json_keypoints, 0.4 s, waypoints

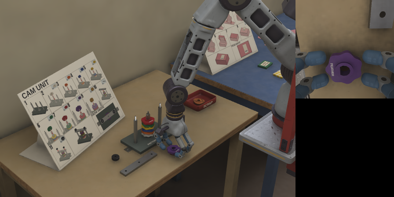R 555 376 788, -1 -1 -100, 100 4 -1, 47, tips 19 -32 130, 18 31 130, -18 31 130, -18 -32 131. Base. Camera -291 1374 1746, 61 -62 -49, -71 -70 1
{"arm": {"points": [556.2, 376.6, 908.1, 521.5, 374.6, 788.4, 588.4, 377.2, 787.7], "thumb": [18.7, -31.6, 130.1], "index": [18.4, 31.4, 130.2], "middle": [-18.4, 31.4, 130.2], "ring": [-18.4, -31.5, 130.6]}, "base": [0.0, 0.0, 0.000]}

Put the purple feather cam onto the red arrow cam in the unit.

{"arm": {"points": [556.2, 376.6, 908.4, 535.5, 375.2, 788.6, 574.5, 376.7, 788.2], "thumb": [18.7, -18.9, 130.1], "index": [18.4, 17.9, 130.2], "middle": [-18.4, 17.9, 130.2], "ring": [-18.4, -17.1, 130.6]}, "base": [0.0, -0.3, 0.000]}
